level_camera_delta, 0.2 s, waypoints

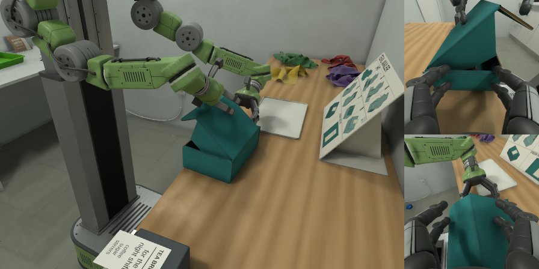R 63 346 803, 42 56 72, 78 19 -60, 87, tips 18 -52 146, 18 52 146, -18 53 147, -18 -52 147. L 124 449 855, -44 42 -80, -88 0 48, 80, tips 19 48 147, 18 -48 146, -18 -48 147, -18 46 147. Base. Camera 1317, 1 51 86, 100 -2 0

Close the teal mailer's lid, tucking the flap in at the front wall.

R496508502496500496499t500501500i500500500m500499499r500500499 L498506499501499500504t499498500i500495500m500500500r500504501 B500500500
